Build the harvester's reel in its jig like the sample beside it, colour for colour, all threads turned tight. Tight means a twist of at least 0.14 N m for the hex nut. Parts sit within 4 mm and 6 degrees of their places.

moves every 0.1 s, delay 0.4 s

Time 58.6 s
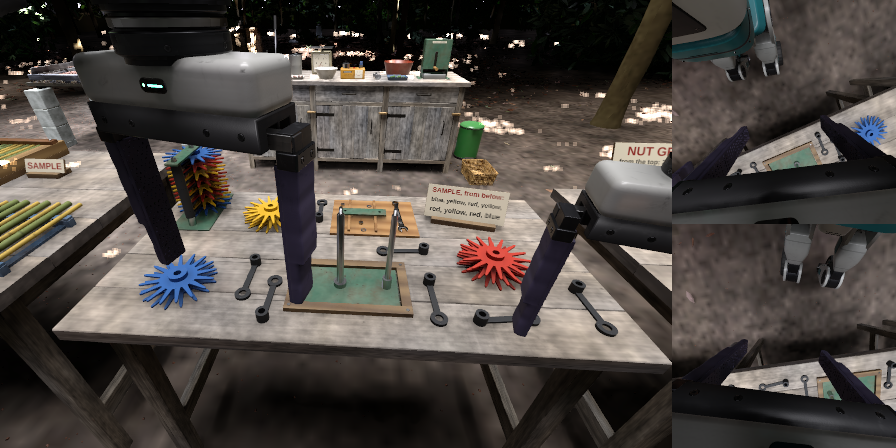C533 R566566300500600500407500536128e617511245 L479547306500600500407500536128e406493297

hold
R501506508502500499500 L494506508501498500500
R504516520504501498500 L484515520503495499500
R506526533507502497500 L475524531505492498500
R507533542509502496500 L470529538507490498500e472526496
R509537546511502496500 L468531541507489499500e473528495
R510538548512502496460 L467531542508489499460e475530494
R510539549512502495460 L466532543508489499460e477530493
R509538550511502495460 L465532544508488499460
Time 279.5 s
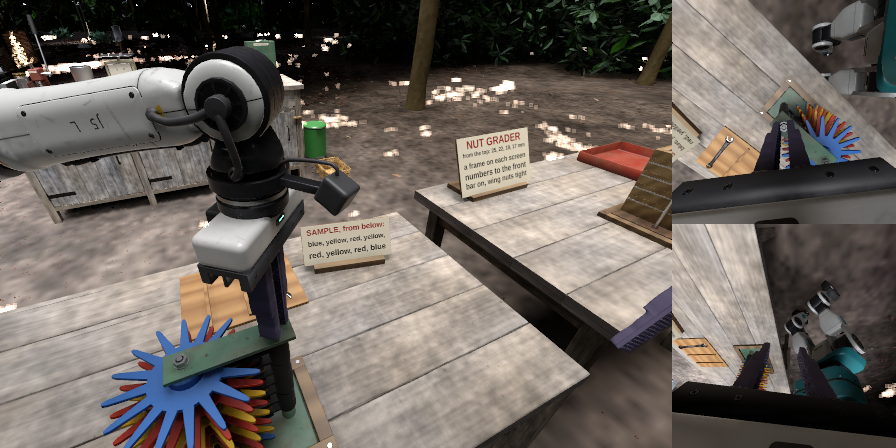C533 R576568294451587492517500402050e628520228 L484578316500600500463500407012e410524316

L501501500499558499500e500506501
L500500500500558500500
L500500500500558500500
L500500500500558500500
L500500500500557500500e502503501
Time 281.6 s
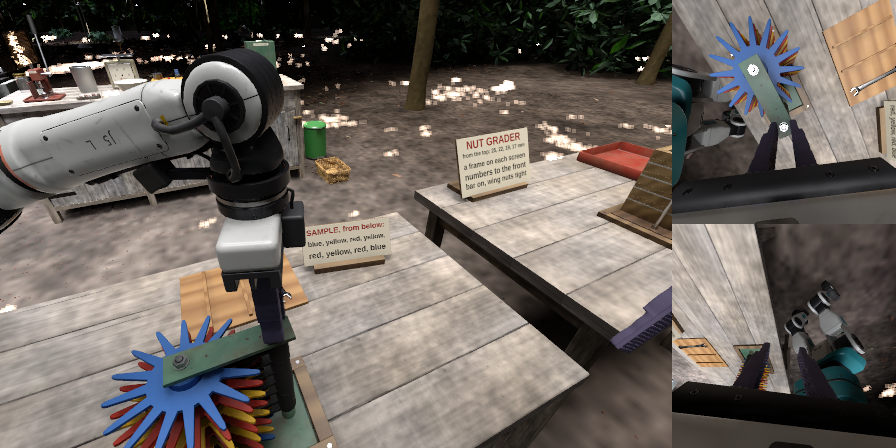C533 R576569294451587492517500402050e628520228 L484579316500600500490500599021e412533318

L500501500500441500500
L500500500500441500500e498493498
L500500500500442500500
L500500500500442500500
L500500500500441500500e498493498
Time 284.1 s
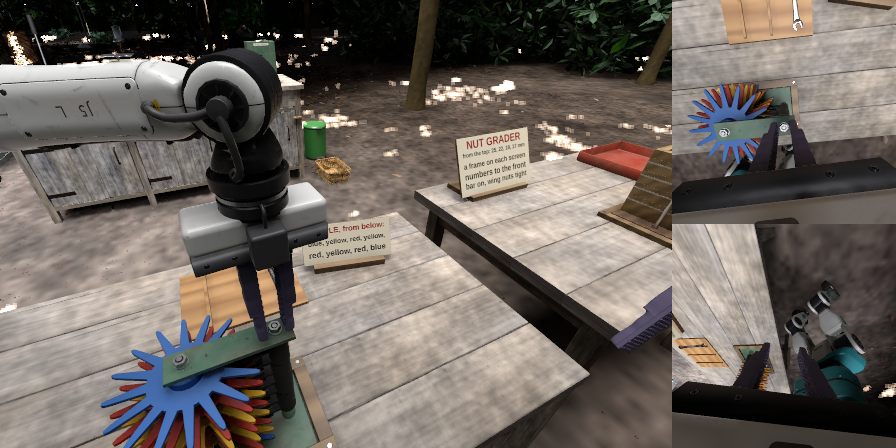C533 R576568294451587492517500402050e628520228 L484579316500600500585500552021e409516313

L500500500500547500500
L500500500500556500500
L500500500500558500500e501507503
L500500501500559500500
L501500501500558500500
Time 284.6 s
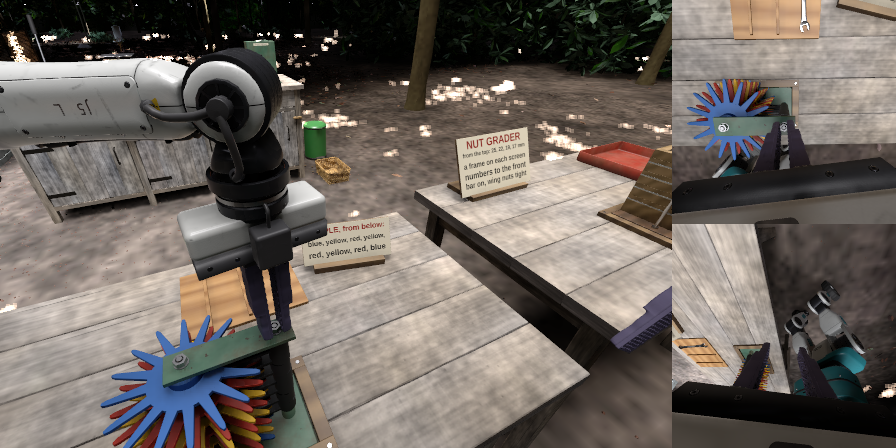C533 R576568294451587492517500402050e628520228 L484579316500600500589500545012e409516313

L501500500500558500500e500505502
L501500500500559499500
L501500500500559499500
L501500500500558500500e501506502
L501500500500558500500
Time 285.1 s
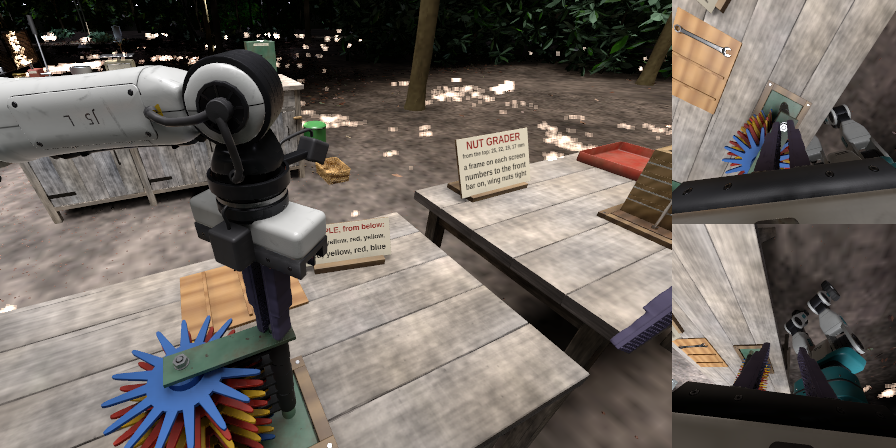C533 R576569294451587492517500402050e628520228 L484579316500600500581500442012e410521315

L501500500500559500500
L501500500499559500500e501505502
L501500500499558500500
L501500499500558500500
L501500499500559500500
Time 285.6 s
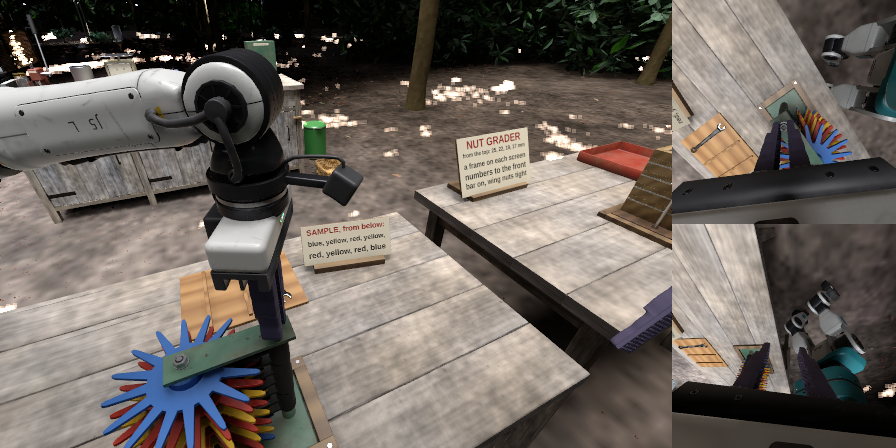C533 R576569294451587491517500402050e628520228 L484579316500600500496500400012e410524316

L501500499499559500500e501506502
L501500499499559500500
L500500499499558500500
L500500499500554500500e501505501
L500500499500534500500
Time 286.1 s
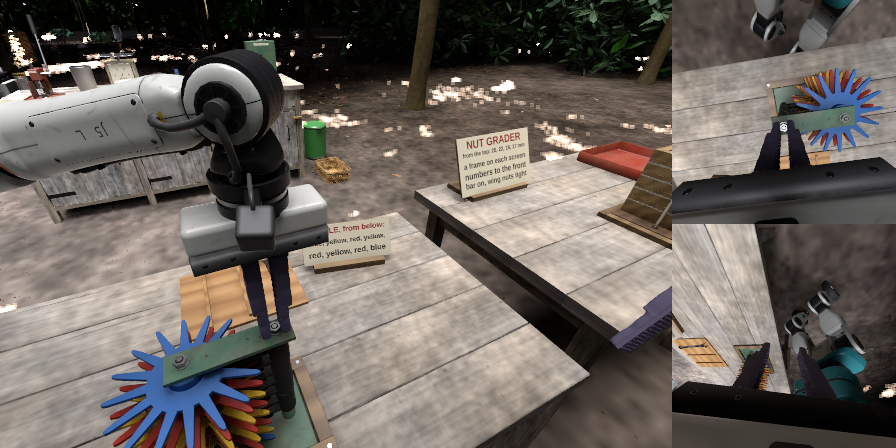C533 R576569294451587491517500402050e628520228 L484579316500600501405500470012e411528317

L500500499500512500500
hold
hold
L500500499499500500510
L500500499499500500509
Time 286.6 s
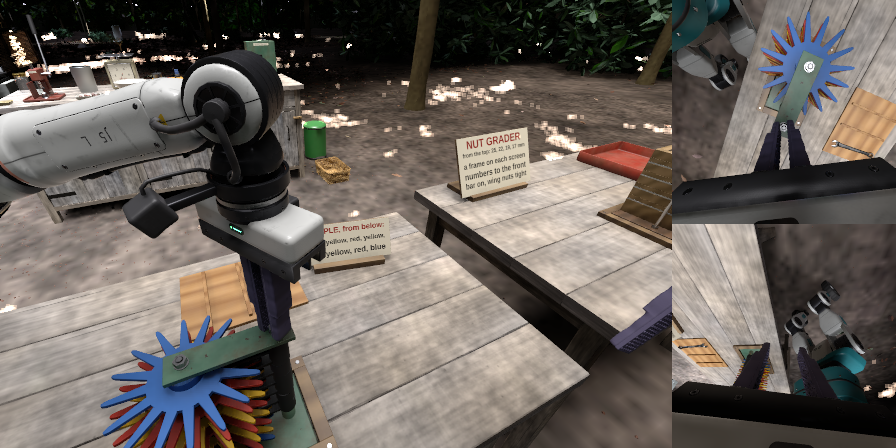C533 R576569294451587491517500402050e628520228 L484579316500600500420500560012e411531318

L500500499500500500500
L500500500
L500500501500487500500
L500500501500464500500
L500500500500449500500e498493498
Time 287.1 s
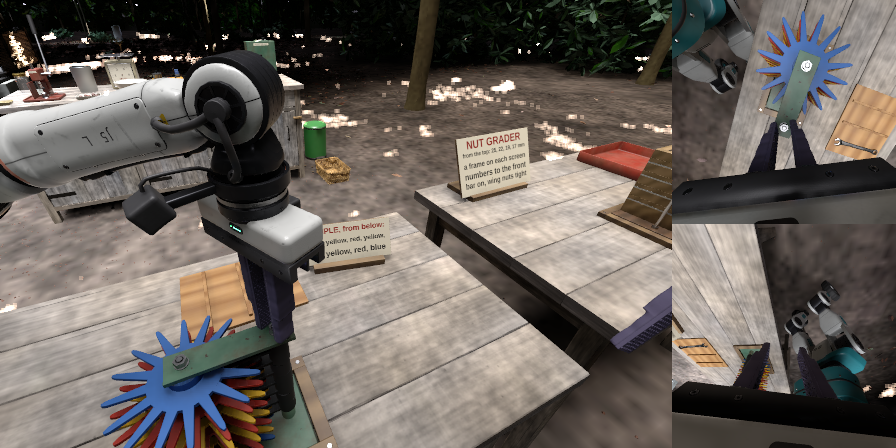C533 R576569294451587492517500402050e628520228 L484579316500600500421500562022e411531318

L500500499500445500500
L500500500500444500500
L500500500500443500500
L500500500500443500500e496491497
L500500500500444500500
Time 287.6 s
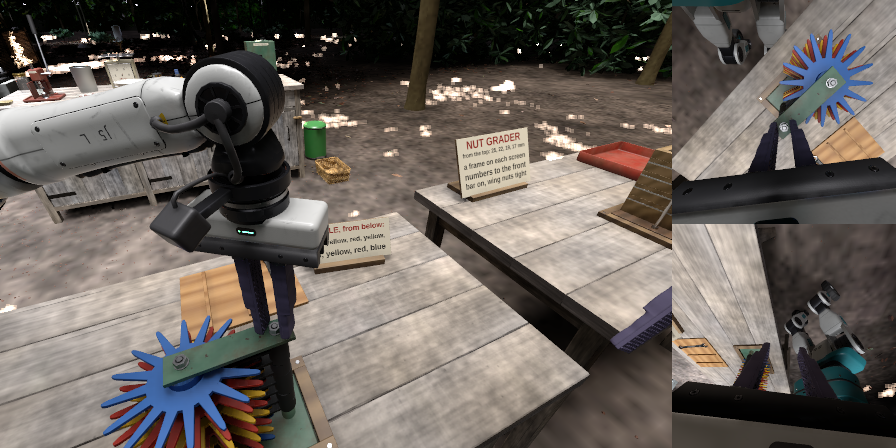C533 R576569294451587492517500402050e628520228 L484579316500600500401500511021e411529317

L500500500500444500500
L500500500500444500500
L500500500500444500500
L500500500500444500500e497492497
L500500500500444500500
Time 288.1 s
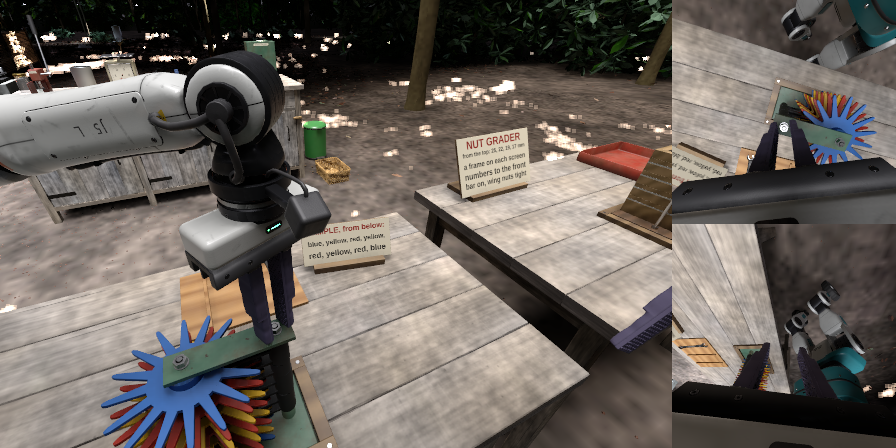C533 R576569294451587492517500402050e628520228 L484579316500600500435500424021e410526316

L500499500500444500500
L500500500500452500500
L500500500501466500500
L500500500501480500479
L500500500500492500500
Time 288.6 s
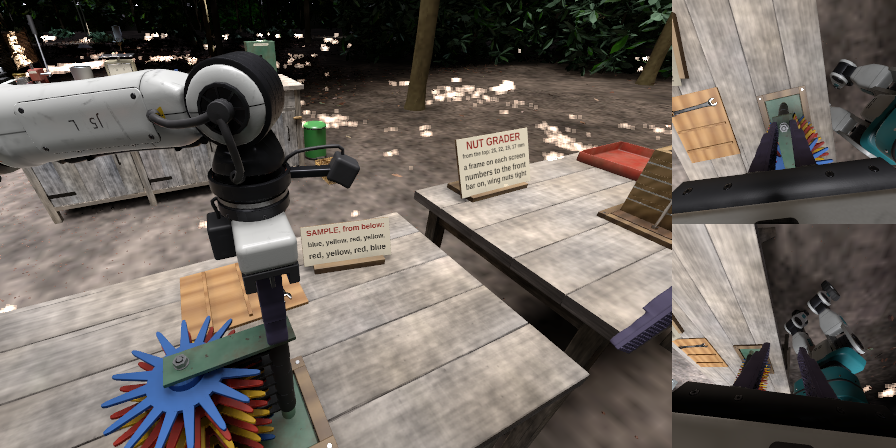C533 R576569294451587492517500402050e628520228 L484579316500600499544500410021e410522315

hold
hold
hold
hold
L500500500500513500500
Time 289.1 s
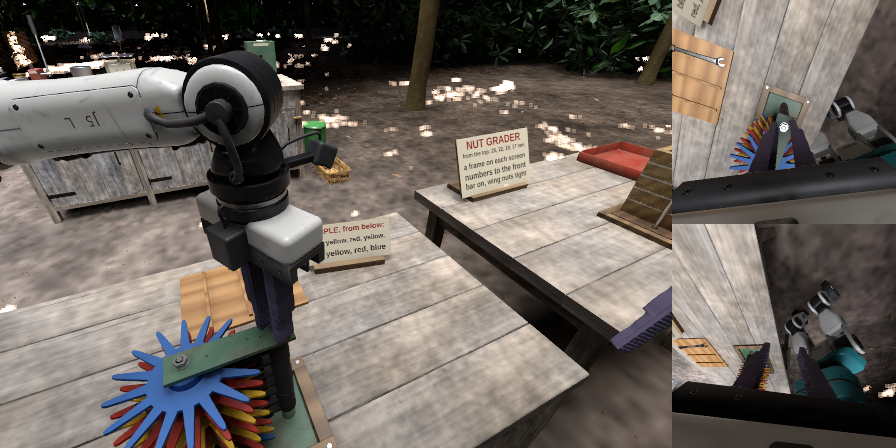C533 R576569294451587492517500402050e628520228 L484579316500600500579500439021e409521315

L500500500500535500500e500501500
L500500500500551500500
L500500500500556500500
L500500500500556500500
L500500500500556500500e501505502
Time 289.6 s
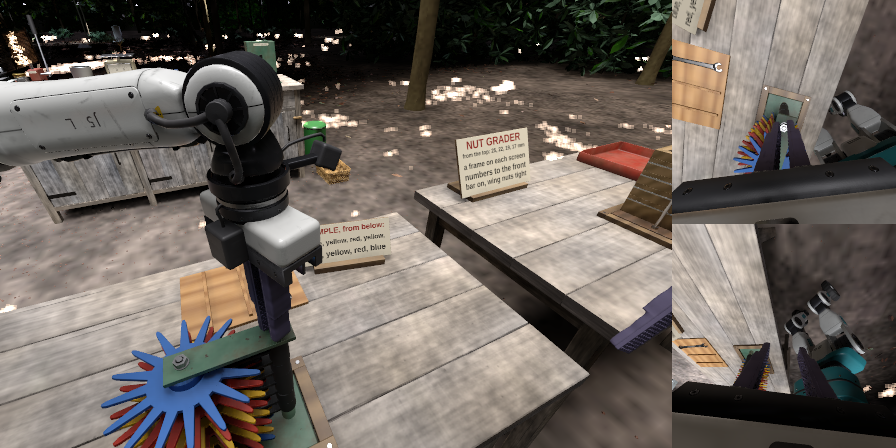C533 R576569294451587492517500402050e628520228 L484579316500600500569500427012e409522315

L500500500500556500500
L500500500500556500500
L500500500500556500500
L500500500500556500500e501504501
L500500500500556500500
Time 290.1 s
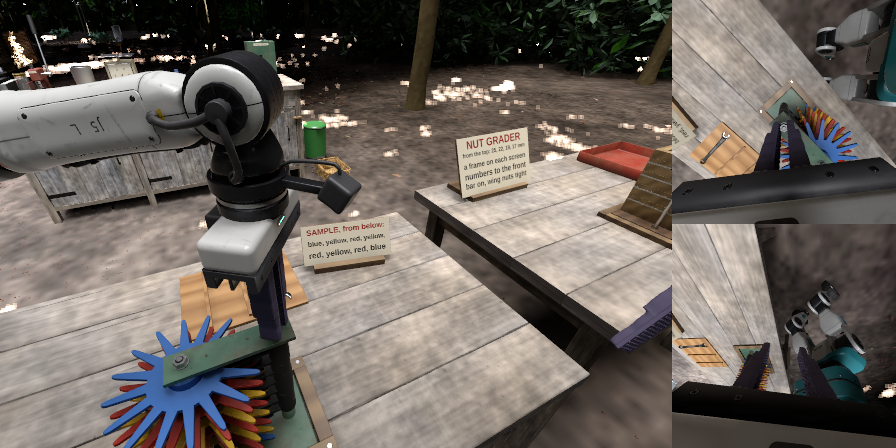C533 R576569294451587492517500402050e628520228 L484579316500600500471500404012e410525316

L500500500500556500500
L500500500500557500500
L500500500500557500500e501504501
L500500500500549500500
L500500500500535500500
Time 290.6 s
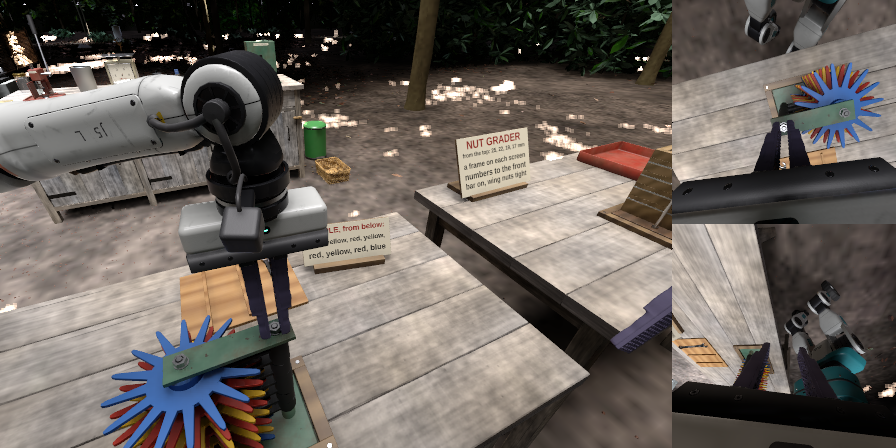C533 R576569294451587492517500402050e628520228 L484579316500600500402500478012e410528317

L500500500500521500500
hold
hold
hold
L500500500500500500510
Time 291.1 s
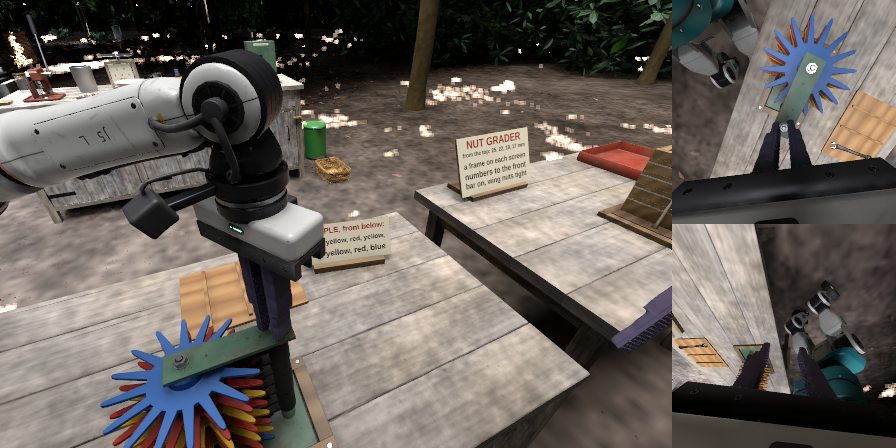C533 R576568294451587492517500402050e628520228 L484579316500600500419500558014e411530317

L500500500500500500507
hold
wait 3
L499493501500500500529
L495481504501499500500e497485496
L484477514502497499500e482482488
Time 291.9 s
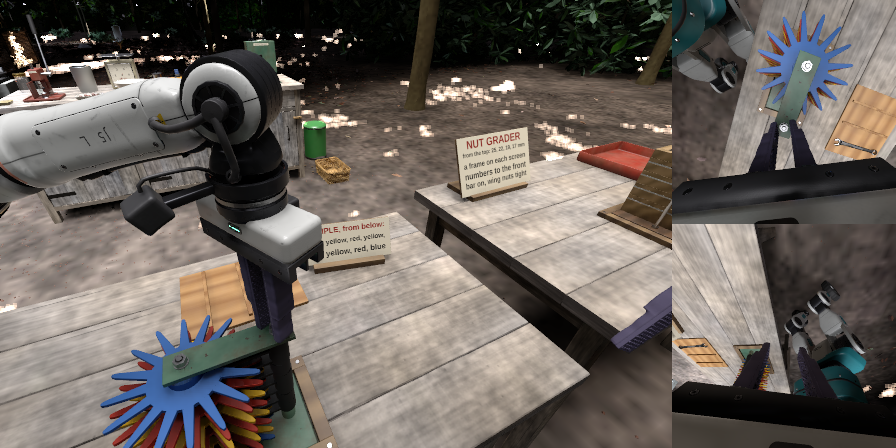C533 R576568294451587492517500402050e628520228 L484579316500600500421500561020e411531318

L469482528504493497500e467493480
L457490538505491496500
L453496542507490496500
L452499543507490496500
L452499543507490497500
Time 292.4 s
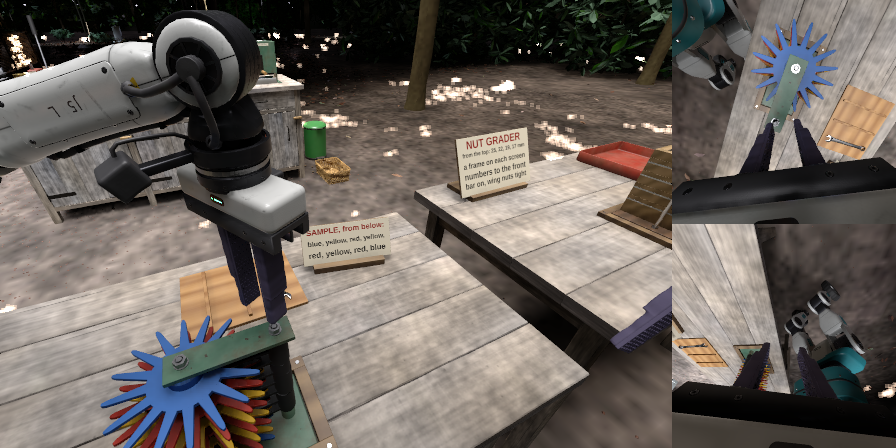C533 R576569294451587492517500402050e628520228 L481573319501600502420500560035e408526315

L454500541507491498500
L458500538507491498500
L464500532507492498500
L472499525505494499500
L483499516503497500500
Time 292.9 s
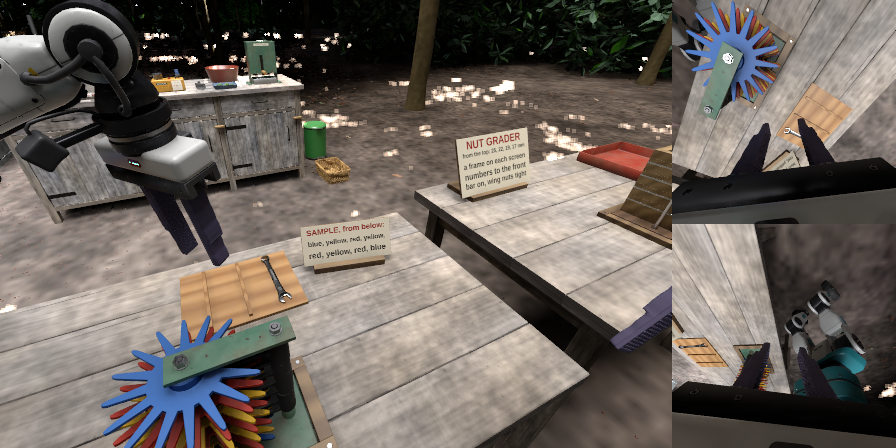C533 R576569294451587492517500402050e628520228 L453570343508599515409501542049e388532301

L493500507
hold
hold
hold
hold
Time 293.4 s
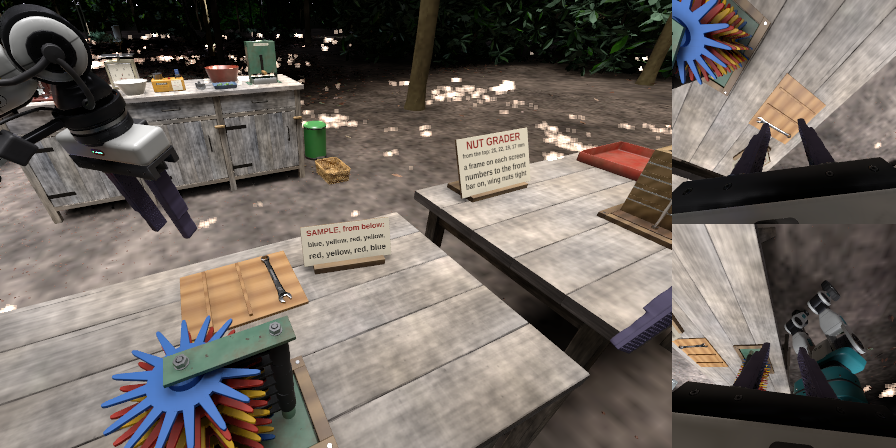C533 R576569294451587492517500402050e628520228 L438570357509597524406501533049e382535294

hold
hold
hold
hold
hold
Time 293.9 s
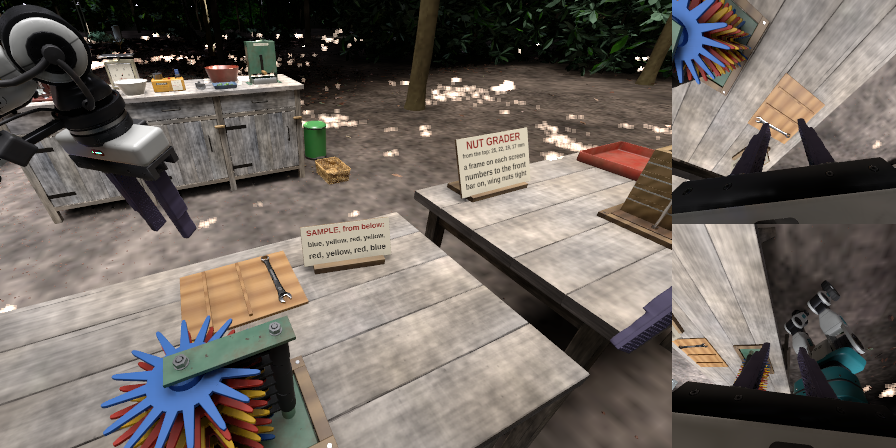C533 R576569294451587492517500402050e628520228 L438570357508597524406500533049e382535294

hold
hold
hold
hold
hold
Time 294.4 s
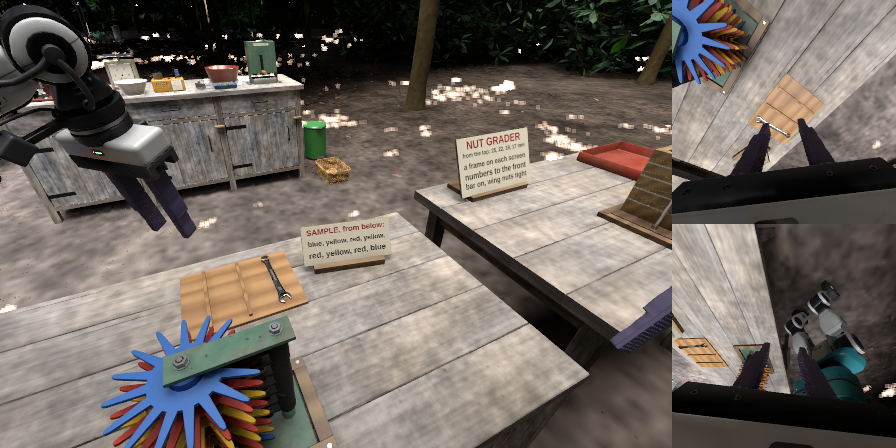C533 R576569294451587492517500402050e628520228 L438570357508597524406500533049e382535294

done
